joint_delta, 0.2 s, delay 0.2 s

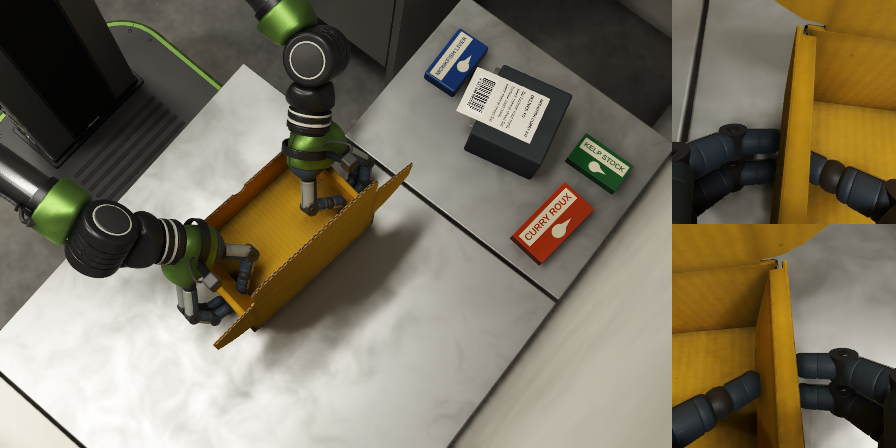R joints -7 -8 86 48 -45 63, 528 -126 802, 61 -6 -79, -10 -100 0, 18, tips 0 -22 129, 12 14 128, -12 14 128. L joints -7 -2 79 53 -51 54, 552 96 793, 60 -5 -80, -6 -100 1, 4, tips 0 11 128, 12 -9 129, -12 -10 129. Torso joints 721. Base. Camera 764 -189 2030, -16 19 -97, 76 65 1

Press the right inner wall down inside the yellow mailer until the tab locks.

R507507474518506473485t500511495i500498499m500498499 L499502473522524466496t500486491i500509495m500510494 T499 B500500500
